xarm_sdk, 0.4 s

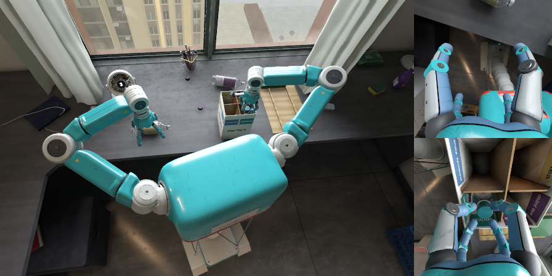R 350 -301 1003, 2 -4 -100, 48 -88 4, 36, tips 0 -25 123, 25 0 124, 0 25 123, -24 0 123. L 340 196 1079, 0 -1 -100, 72 -69 1, 126, tips 0 71 123, 71 0 123, 0 -71 123, -71 0 123. Base. Camera -224 193 1930, 45 -22 -87, -38 -92 4
right.set_servo_cartesian([349.7, -301.3, 1003.1, 177.6, 0.3, 28.6])
right.set_gripper_position(241)
right.move_thumb(0.0, -24.6, 123.4)
right.move_index(25.2, 0.0, 123.7)
right.move_middle(0.0, 24.6, 122.9)
right.move_ring(-24.4, 0.0, 123.2)
left.set_servo_cartesian([340.1, 196.2, 1079.0, 179.7, 0.3, 46.0])
left.set_gripper_position(850)
left.move_thumb(0.0, 70.9, 122.9)
left.move_index(70.5, 0.0, 123.4)
left.move_middle(0.0, -70.9, 123.4)
left.move_ring(-70.7, 0.0, 123.2)
base.move(0.0, 0.0, 0.0)

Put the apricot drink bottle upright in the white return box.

right.set_servo_cartesian([350.0, -300.9, 1044.3, 177.6, 0.3, 28.6])
right.set_gripper_position(239)
right.move_thumb(0.0, -24.2, 123.4)
right.move_index(24.6, 0.0, 123.6)
right.move_middle(0.0, 24.0, 123.2)
right.move_ring(-24.3, 0.0, 123.1)
left.set_servo_cartesian([340.2, 196.3, 1078.9, 179.7, 0.3, 46.0])
left.move_thumb(0.0, 70.8, 123.0)
left.move_index(70.2, 0.0, 123.4)
left.move_middle(0.0, -71.0, 122.5)
base.move(0.1, 0.0, 0.0)
